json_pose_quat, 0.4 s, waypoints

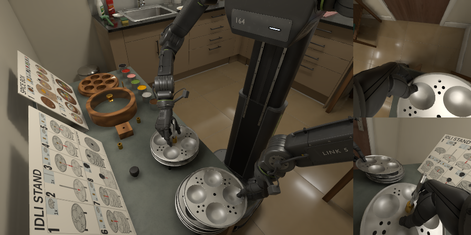R 416 -81 80, -14 39 -91, 94 35 0, 38, tips 13 5 105, 12 74 106, 6 37 62, -8 34 55, -18 32 50. L 420 213 57, 50 -53 -69, 47 -50 72, 0, tips 13 -37 103, 16 -47 104, 7 -46 104, -9 -35 47, -18 -35 43. Base. Camera 746 297 632, -50 -55 -67, -72 69 -2
{"right": {"position": [0.416, -0.081, 0.080], "rotation": [0.173, -0.558, -0.802, -0.121], "gripper": 0.038, "thumb": [0.013, 0.005, 0.105], "index": [0.012, 0.074, 0.106], "middle": [0.006, 0.037, 0.062], "ring": [-0.008, 0.034, 0.055], "little": [-0.018, 0.032, 0.050]}, "left": {"position": [0.420, 0.213, 0.057], "rotation": [0.366, 0.855, 0.339, 0.145], "gripper": 0.000, "thumb": [0.013, -0.037, 0.103], "index": [0.016, -0.047, 0.104], "middle": [0.007, -0.046, 0.104], "ring": [-0.009, -0.035, 0.047], "little": [-0.018, -0.035, 0.043]}, "base": [0.000, 0.000, 0.000]}

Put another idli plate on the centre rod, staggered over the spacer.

{"right": {"position": [0.420, -0.094, 0.090], "index": [0.013, 0.074, 0.105], "little": [-0.018, 0.033, 0.049]}, "left": {"position": [0.420, 0.213, 0.056], "rotation": [0.366, 0.854, 0.339, 0.145], "thumb": [0.016, -0.064, 0.087], "index": [0.017, -0.034, 0.098], "middle": [0.005, -0.035, 0.098]}}
